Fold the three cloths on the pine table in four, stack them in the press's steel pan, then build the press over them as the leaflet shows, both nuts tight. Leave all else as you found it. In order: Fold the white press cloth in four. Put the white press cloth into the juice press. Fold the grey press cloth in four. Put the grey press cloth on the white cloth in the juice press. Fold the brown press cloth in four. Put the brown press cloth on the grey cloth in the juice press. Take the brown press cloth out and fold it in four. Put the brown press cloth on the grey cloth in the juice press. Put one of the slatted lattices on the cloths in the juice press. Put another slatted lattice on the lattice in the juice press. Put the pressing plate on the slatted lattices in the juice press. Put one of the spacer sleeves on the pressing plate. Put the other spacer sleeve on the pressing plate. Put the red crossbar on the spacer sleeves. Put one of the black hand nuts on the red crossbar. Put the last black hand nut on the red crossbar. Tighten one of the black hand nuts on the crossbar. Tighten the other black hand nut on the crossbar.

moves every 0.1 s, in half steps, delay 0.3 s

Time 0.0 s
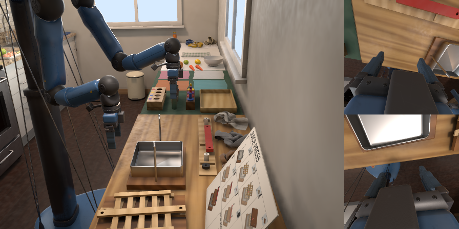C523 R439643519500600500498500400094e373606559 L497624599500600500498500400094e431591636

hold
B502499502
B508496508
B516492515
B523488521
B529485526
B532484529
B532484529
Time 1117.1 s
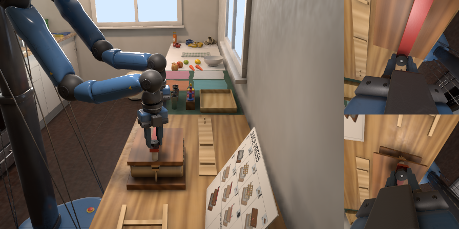C523 R480631490499600500405500468030e406585515 L482631551499600500400499499031e419569598

R500500497500602500500 L500498494500602500500
R500498497500602500500 L499498496499602499500
R500498497500602500500 L499498496500602500500
R500500497500602500500 L499498496500602500500
R500500497500602500500 L499498496500602500500
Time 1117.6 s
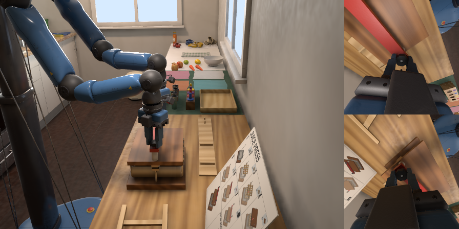C523 R481631490500600500421499561030e406585515 L482631551500600501443499582031e419568598

R499500499500580500500 L497498497500580500500
R499498499500538500500 L497498497499538501500
hold
hold
R499498499500500500510 L499498499500500500510
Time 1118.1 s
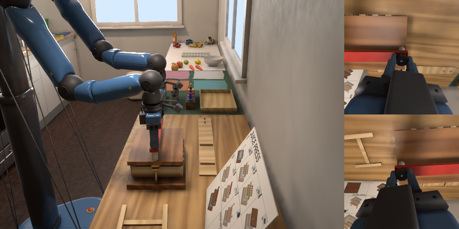C523 R481631489500600500494500600030e406585515 L482631550500600500524500597031e419569598

hold
hold
hold
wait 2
R499500501500492500500 L499500501500492500500
R499500501500456500500 L499500501500456500500
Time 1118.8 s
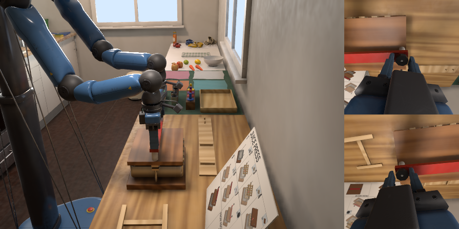C523 R481631489500600500494500600040e406585515 L482631550500600500525500597041e419569598

R500500500500418500500 L500500500500418500500
R500500500500402500500 L500500500500402500500
R500500500500398500500 L500500500500398500500
R500500500500398500500 L500500500500396500500
R500498500500398500500 L500498500499398499500
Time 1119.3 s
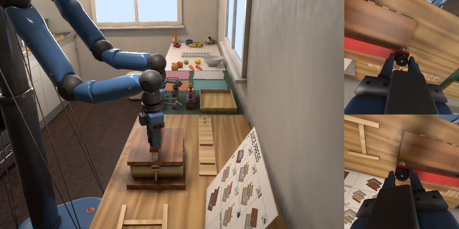C523 R481631489500600500453500588040e406585515 L482631550500600500483500598041e419568598

R499498501500398500500 L499498501499398499500
R499498501500398500500 L499500501500398500500
R499500501500398500500 L500500500500398500500
R500500500500398500500 L499500499500398500500
R500500500500398500500 L499500499499398501500
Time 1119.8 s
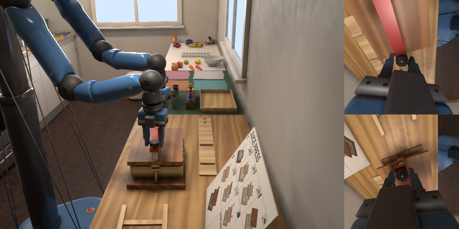C523 R480631489500600500400500500040e406585515 L482631550500600500405500531041e418569598

R500498500500398500500 L500498500499398501500
R500498500500398500500 L501498501500398500500
R500500500500398500500 L499500501500398500500
R500500500500398500500 L497500500500398500500
R497500500500398500500 L500498500500398500500
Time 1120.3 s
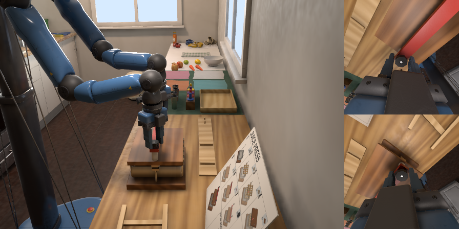C523 R481631489500600500436500423040e406585515 L482631550500600500416500446041e419569598

R497498500500398500500 L500498500500400500500
R500500500500398500500 L500500500500398500500
R500500500500398500500 L500500500500398500500
R500498500500398500500 L500498500500398500500
R500498500500398500500 L499498501500398500500
